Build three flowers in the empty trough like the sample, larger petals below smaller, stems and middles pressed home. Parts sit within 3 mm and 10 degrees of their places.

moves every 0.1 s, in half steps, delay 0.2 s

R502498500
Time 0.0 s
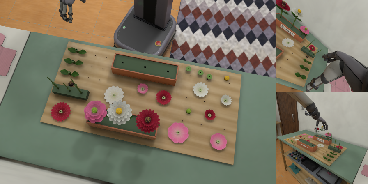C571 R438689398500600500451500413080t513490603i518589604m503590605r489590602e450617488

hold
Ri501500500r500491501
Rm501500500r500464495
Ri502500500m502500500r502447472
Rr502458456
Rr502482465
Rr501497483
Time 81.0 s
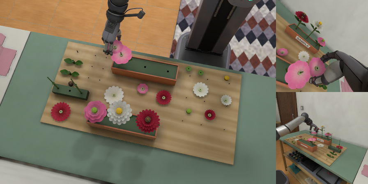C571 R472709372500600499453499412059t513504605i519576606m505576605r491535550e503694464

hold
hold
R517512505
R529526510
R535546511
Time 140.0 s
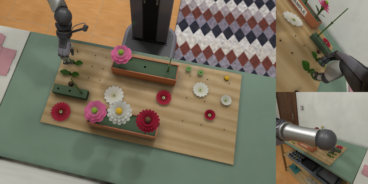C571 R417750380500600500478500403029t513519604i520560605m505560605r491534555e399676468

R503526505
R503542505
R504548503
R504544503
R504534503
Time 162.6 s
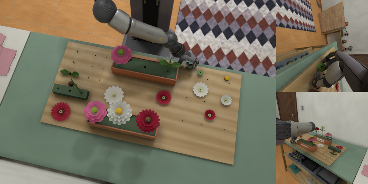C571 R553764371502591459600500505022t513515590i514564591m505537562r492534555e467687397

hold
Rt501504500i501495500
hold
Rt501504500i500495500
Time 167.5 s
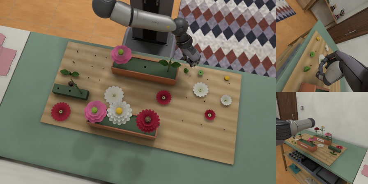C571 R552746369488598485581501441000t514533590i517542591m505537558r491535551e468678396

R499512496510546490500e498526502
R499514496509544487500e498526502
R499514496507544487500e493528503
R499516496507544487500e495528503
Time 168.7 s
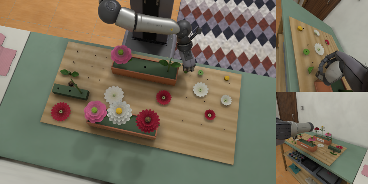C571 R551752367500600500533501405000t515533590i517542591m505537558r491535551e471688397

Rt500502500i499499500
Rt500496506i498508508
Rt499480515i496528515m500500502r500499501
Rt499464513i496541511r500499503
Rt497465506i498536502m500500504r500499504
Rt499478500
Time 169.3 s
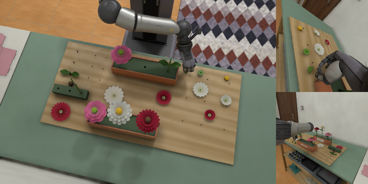C571 R551752367500600500533501406006t515526598i514553602m505537558r492535551e471688397

Rt500490498i501507498
Rt500495499m500500501
hold
hold
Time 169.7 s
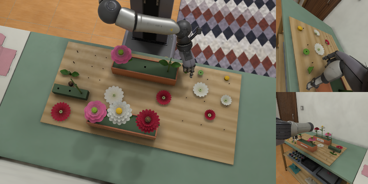C571 R551752367500600500533500406056t513493604i512586605m505537562r492534555e471688397

R502506502t500509501i500495501
R504512503t500516501i500488501
R504518503t500514501i500488501
R504520503500502500500t500511500i500487500
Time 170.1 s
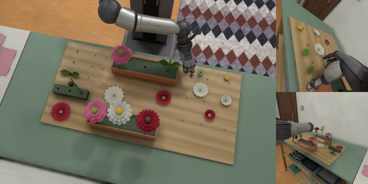C571 R551752367500600500533500406053t513495604i513585605m505537562r492534555e471688397

R502522502t500511500i500487500
R502522502t500505500i500494500
R502524502t500504500i500495500
R504524503t500499500i500499500
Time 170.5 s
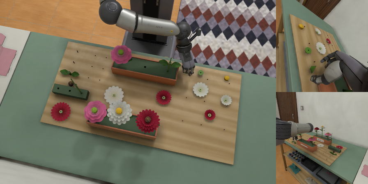C571 R551756367500600501532501405029t513511605i513568605m505537562r492534555e472690397

R504524501t500503500i500494500m500500499r500500499
R502520500t500502500i500499500m500500501r500500501
R502516500t500503500i500497500m500500499r500501500
Rt500501500i500501500m500500501r500500501
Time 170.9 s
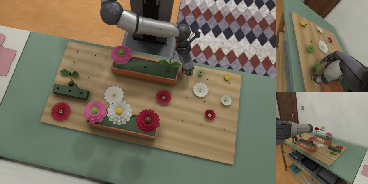C571 R551760367500600501532501405025t513513605i513564605m505537562r492534555e473692398

hold
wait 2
R502502500t500505500i500495500
R502504500
Rt500505500i500495500
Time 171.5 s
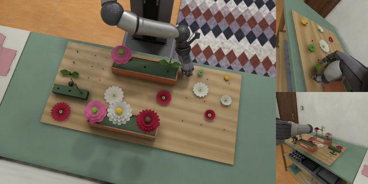C571 R551761367500600501532501405023t513514605i513564605m505537563r492534556e473693398

Rt500505500i500495500
Rt500505500i500495500
Rt500505500i500495500
Rt500503500
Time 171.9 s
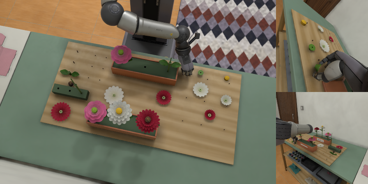C571 R551762367500600501532501405016t513519605i513559605m505537563r492534556e473693398

Rt500504499i500496499m500500499r500500499
Rt500506498i500494498m500500497r500500497
Rt500508498i501492498
R502498502m500500497r500500497
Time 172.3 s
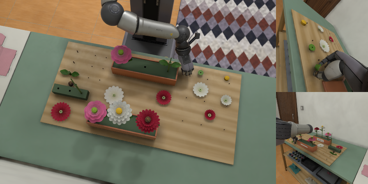C571 R551762367500600501532501405011t513522605i513556606m505537563r492534556e473693398

R502494502m500500497
R502490502r500500498
R502486500m500500497r500501498
R502482500e484496499
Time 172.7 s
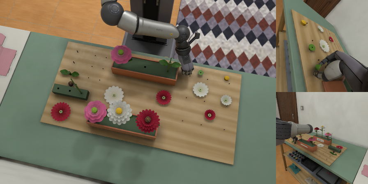C571 R551761367500600500532501405010t513523605i513555605m505537559r492534552e473692398

R502476500t500506499i500495499
R502472502
R502468502m500500501
R502472502i501494499
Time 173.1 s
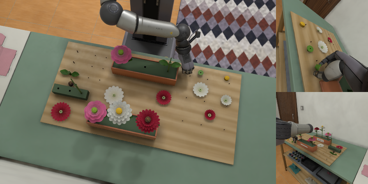C571 R551758367500600501532501405010t513523605i513555605m505537556r492535550e472692398

R504480501
hold
hold
hold
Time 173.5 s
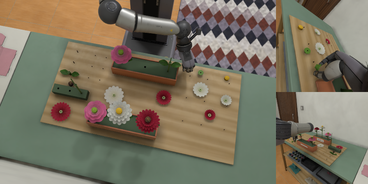C571 R551753367500600500532500405010t513523605i513556606m505537557r492535550e472689397

R502480502500496502500
R502456502499492504500
R500426500497486507500e476458496
R498406500496480511500e476442496
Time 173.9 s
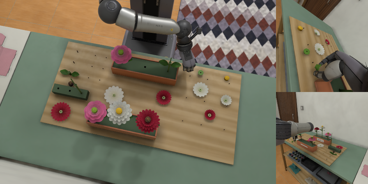C571 R551751367499600500533501406010t513523605i513556606m505537557r492535550e472688397

R493386495493472515500
R487374493493464517500e465420502
R480372488490460519500e456426506
R470380484488458518500e451434509
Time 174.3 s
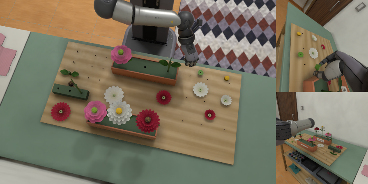C571 R550735366493600497545500411010t513523605i513556606m505537557r492535550e469679396

R459392478486458518500e441442513
R450406472485458515500e432450518
R437424466485458515500e423466520
R428442460483458515500e419484521
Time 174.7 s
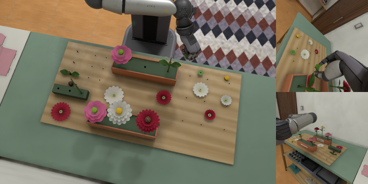C571 R544714363485598487565500424010t513523605i513555606m505537557r492535550e463666398

R421462454483458515500
R417482454481458513500
R415500453481458513500
R413514453480458510500
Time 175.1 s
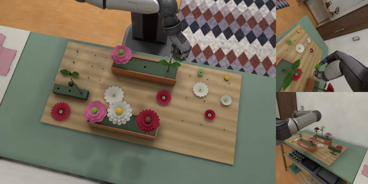C571 R531704355482595473582500443010t513523605i513555606m505537557r492535550e451661401

R415524453480458510500e421538532
R415532455480458508500e427544533
R417540456478458508500e432550534
R419548456477458506500e436554537
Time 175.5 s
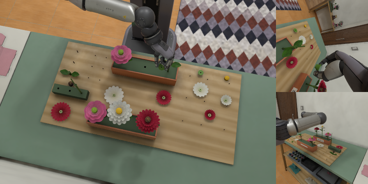C571 R516706346485589458594499465010t513523605i513555606m505537557r492535550e437664405

R422560459477458504500e445562534
R424570459477458504500e456568530
R430584462477458502500e466582528
R435596465477458502500e479592525
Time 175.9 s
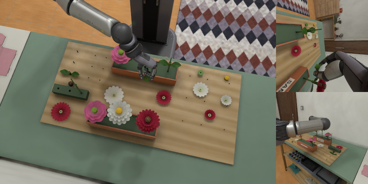C571 R502715338495583444599499490010t513523605i513555606m505537557r492535550e427673411

R442610471476458499500e492606523
R452620477476460499500e506612520
R465624483478464498500
R478616490482468497500
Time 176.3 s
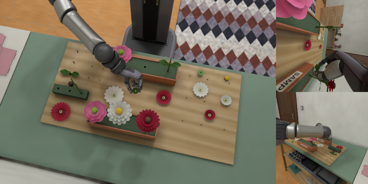C571 R491731331510575435599499514010t513523605i513555606m505537557r492535550e423687415

R489596496486476497500
R494574499490484498500
R500552502494490501500
R502534502
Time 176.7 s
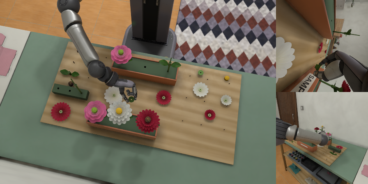C571 R487750329524568431595499532010t513523605i513555606m505537557r492535550e427703417

R502518502
R502508502
hold
hold
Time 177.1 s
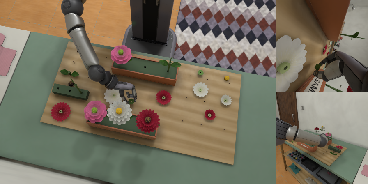C571 R487756329526567430594500535010t513523605i513555606m505537557r492535550e429707417

hold
hold
hold
R504498503
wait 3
R502504502
R502512502
R504518503
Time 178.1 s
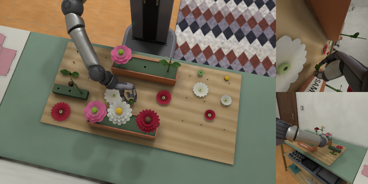C571 R487756329526567430594500535010t513523605i513555606m505537557r492535550e429707417

R504520503
R504520503
R502516502
R502512502
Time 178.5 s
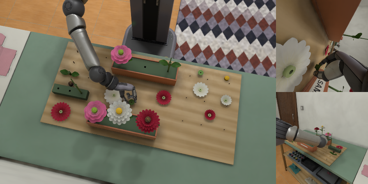C571 R487759329526567430594500535010t513523605i513555606m505537557r492535550e430708417

hold
hold
hold
Rt500504499r500500501
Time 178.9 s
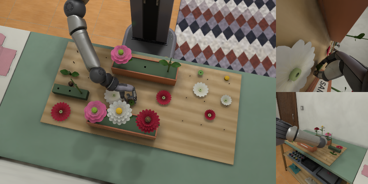C571 R487761329526567430594500535009t512524605i513555606m505537557r492535550e431710417

Rt500501500i500498500r500500501
Rt500499500i500501500r500500499
Rt500498500i500502500r500500499
Rt500497500i500503500
Rt500496500i500504500
Rt500492500i500508500m500500502r500499503
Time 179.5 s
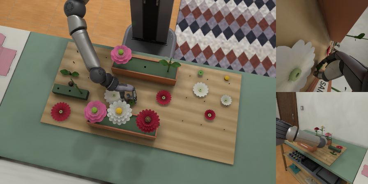C571 R487761329526567430594500535011t512523605i513556606m505537557r492535550e431710417

Rm500499503r500499504
Rm500500504r500500504
Rm500500503r500500503
hold
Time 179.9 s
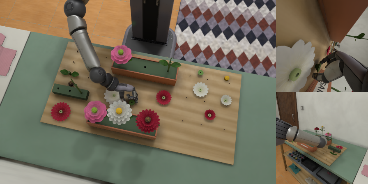C571 R487761329526567430594500535021t512516605i513563606m505536559r492534552e431710417

Rm500500501
Rm500500501
R504496503
R504492503
R502488502
R502484502
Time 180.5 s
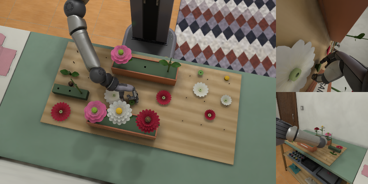C571 R487761329526567430594500535024t512514605i513565606m505536562r492534555e431710417

R502480502
R504476503
R504472503e496498501
R504470503e496498501
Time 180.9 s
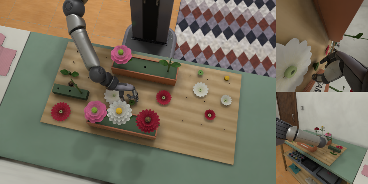C571 R487759329526567430594500534024t512514605i513565606m505536562r492534555e430708417

R502474502e498498502
R502478502e498494500
Re498496500
R504492503
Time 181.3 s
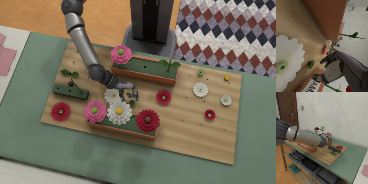C571 R487755329526567430594500535024t512514605i513565606m505536562r492534555e429707417

hold
hold
hold
hold
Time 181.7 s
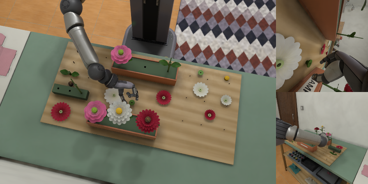C571 R487753329526567430594500535024t512514605i513565606m505536562r492534555e428706417

Rt500497500i500504500m500500503
Rt500490501i502512501m499504519
Rt500482500i504518500m499521536
Rt501480498i506518498m499541536
Rt501486497i505512497m501543522
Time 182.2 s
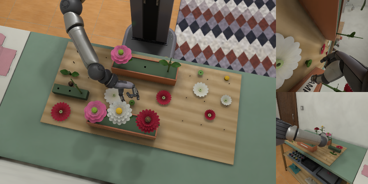C571 R487753329526567430594500535030t512510605i513570606m505536569r492534555e428706417

Rm501531506
Rm501517500
Rt500498500i501501500
hold
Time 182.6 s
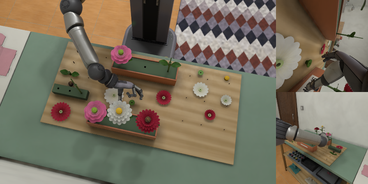C571 R487753329526567430594500535080t513491603i519588604m505584605r492534555e428706417

R502490502502502500500t500515501i500487501m500489500
R504470503508504501500t500517501i500484501m500487500
R504448501515510505500t500514500i500487500m500488500
R506428501525516509500t500512500i500488500m500488500
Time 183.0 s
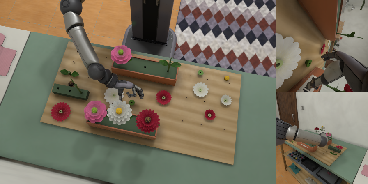C571 R487752329525568431594500534071t513498605i520581605m505582605r492534555e428706417

R506420501531522510500t500507500i500494500m500489500
R506420501535526509500t500506500i500495500m500495500
R504424499535526507500t500501500i500499500m501500500
R506428499537526507500t500505500i500497500m500499500r500500499e517444477
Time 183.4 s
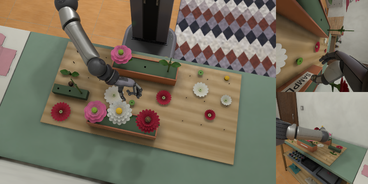C571 R487740329516578439597500525044t513511604i520568605m505568605r492534555e426696414

R507438497538526505500t500501500i500498500m500498500r500500501
R506454499538526503500t500503500i500498500m500497500r500501500
R506482499536526503500t500499500i500499500r500500501
R504518499536526501500i500501500
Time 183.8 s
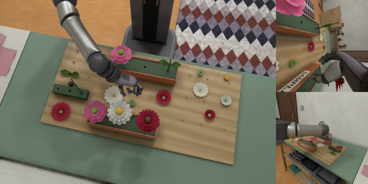C571 R487729329504590456600500509039t513514604i520565605m505567605r492534555e429685410

R504548499537524499500i500501500
R503566496537524497500
R503574496535524497500
R502578498533524496500
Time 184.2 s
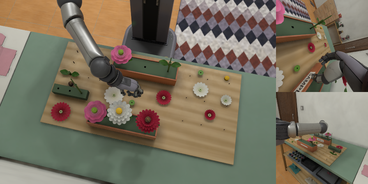C571 R487733329499597477600500494039t513513604i520566605m506565605r492534556e434682406

R504574501529520497500
R504560503521514498500
R502540502511508498500
R502522502
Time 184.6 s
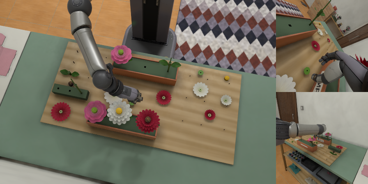C571 R487746329499600496598500481039t513513604i520566605m506565605r492534556e443688402

R502508502500502500500
hold
R503500505
hold
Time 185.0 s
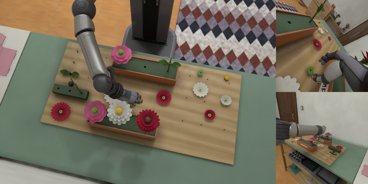C571 R487750328500600500598500478039t513513604i520566605m506565605r492534556e446690401

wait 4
R501500504
hold
hold
R503512505
R503526505
